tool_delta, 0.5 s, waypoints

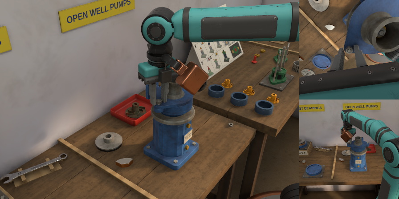R 23 483 782, -1 100 0, 89 1 46, 26. Camera 1480, 0 53 85, 100 1 0

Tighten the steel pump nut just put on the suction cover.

R501500500500500520474
